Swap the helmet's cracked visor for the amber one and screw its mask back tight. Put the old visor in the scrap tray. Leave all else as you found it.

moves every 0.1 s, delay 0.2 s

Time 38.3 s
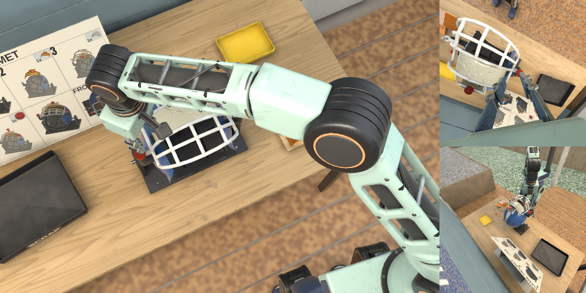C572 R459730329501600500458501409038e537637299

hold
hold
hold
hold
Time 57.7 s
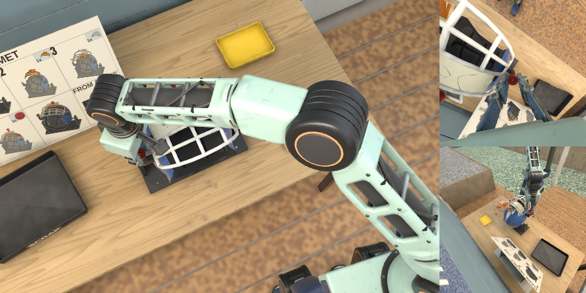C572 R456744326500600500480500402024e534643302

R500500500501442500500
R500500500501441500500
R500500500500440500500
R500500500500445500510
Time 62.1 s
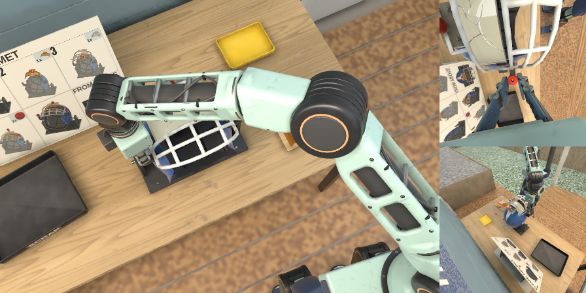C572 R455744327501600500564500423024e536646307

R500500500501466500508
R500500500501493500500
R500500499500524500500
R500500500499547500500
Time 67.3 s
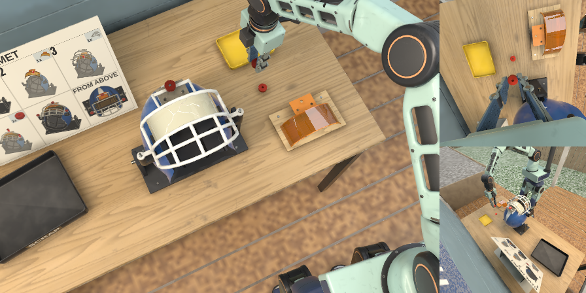C572 R526770394500600500550500413024e575656336

R525547509501504500500e511528511
R521547507501503500500
R517546505501502500500
R510539502
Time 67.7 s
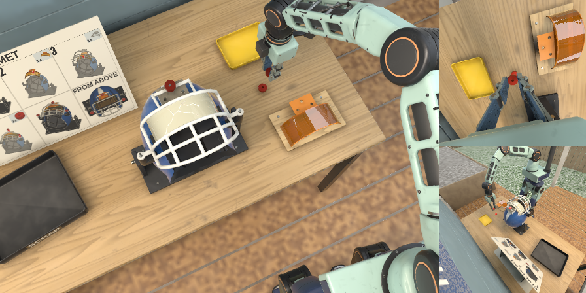C572 R537791398500600500544500410024e579668341

R503531500500501500500
R500521500
R500514500
R500506500
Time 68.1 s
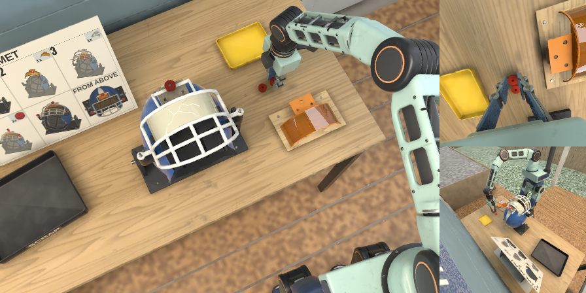C572 R540807399500600500542499409024e579680344

R500502500
hold
hold
R500502500500500500511
hold
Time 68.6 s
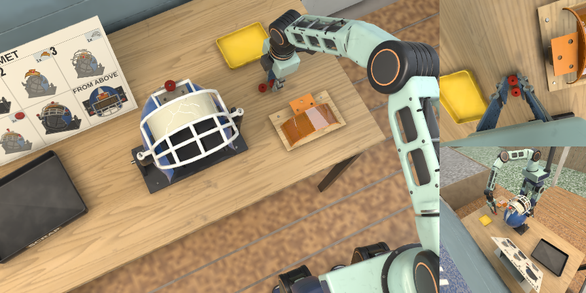C572 R540809399500600500542500409024e578683344

hold
hold
hold
hold
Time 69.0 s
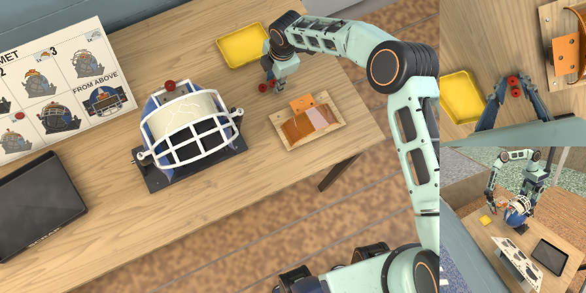C572 R540809399500600500542500409035e578683344

R500490500
R499480500
R497468499500503501500
R493460499500508500500
R485453498500515500500
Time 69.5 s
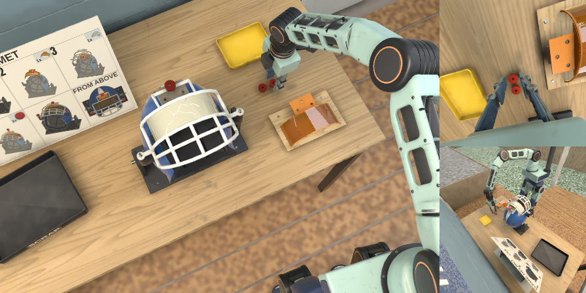C572 R540805399500600500542500409035e579680343

R477453495499522500500
R474453494499527500500
R473452493499531500500
R472453492499535500500
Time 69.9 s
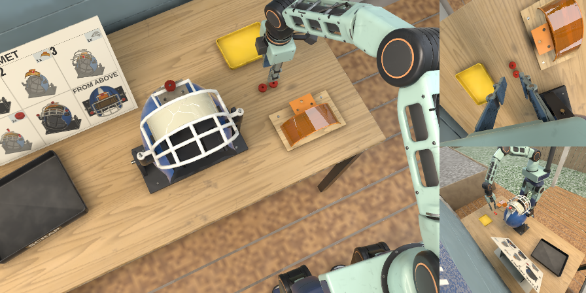C572 R534786398500600501522501402035e576666340

R472454492499538500500
R470455490499540500500
R469455488499544500500e481482483
R469458486499546500500
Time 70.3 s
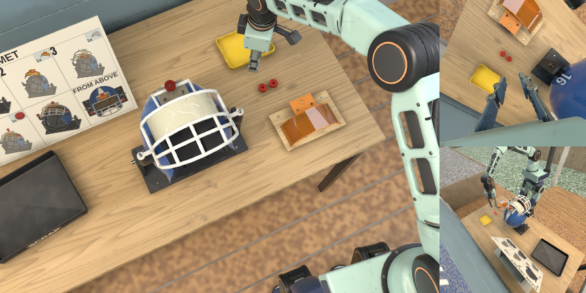C572 R522766395500600501471501404035e568654333

R468460485499549500500
R466461483499552500500
R465463480500554500500
R464467478500555500500
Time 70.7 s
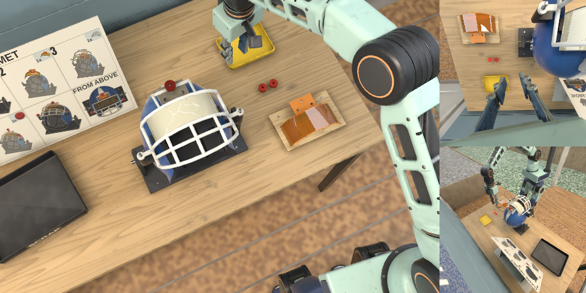C572 R508747390500600500416500445035e559646325

R463470476499555500503
R463475473499554500500
R462478470500554500500
R463484468500551500500
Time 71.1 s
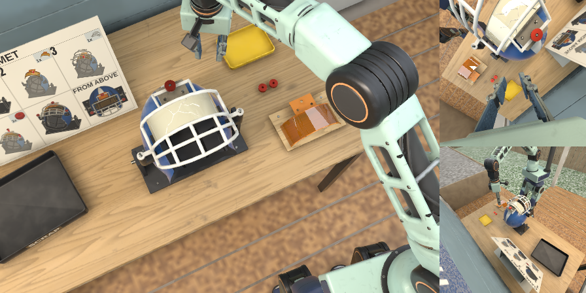C572 R492732380500600500403500523036e548643315

R468491470500543500500
R476497476500532500500
R485499484500521501500
R493501493500510501500
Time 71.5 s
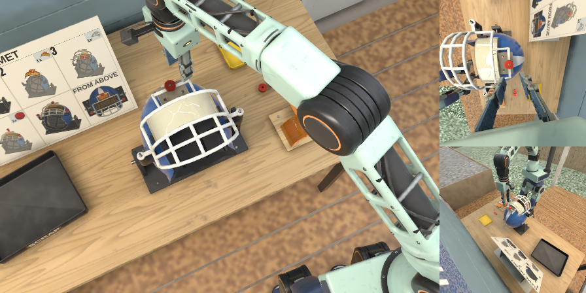C572 R477724367501600500444500583038e538642306

hold
hold
hold
R501507500499500500497
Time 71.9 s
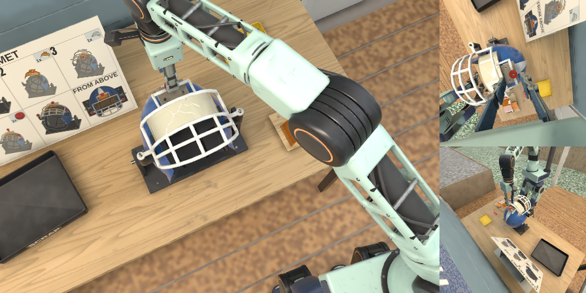C572 R472724363500600501461499592038e536642303

R501515500
R500520501500500500495
R500521501500500500496
R500518500
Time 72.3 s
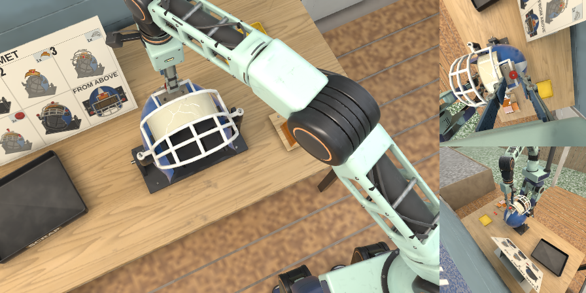C572 R473727363500600500461500592035e536643304

R500512500
R500506500
hold
hold
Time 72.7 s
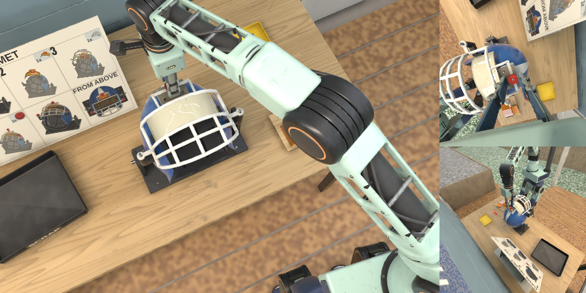C572 R473735363500600499461501592031e535645305

R500499500500500500468
hold
R500500500
hold
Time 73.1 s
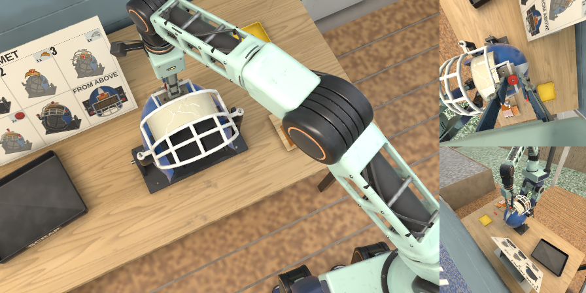C572 R473735363500600500461500592029e534645305

hold
hold
hold
hold
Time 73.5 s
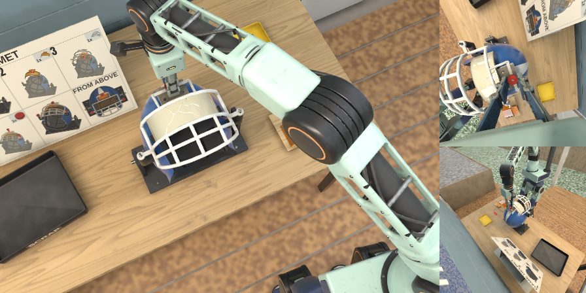C572 R473735364500600500461500592024e534645305

R500500499500475500500
R500500499500450500500
R500500499500441500500
R501500499500440500500
R501500499500440500500
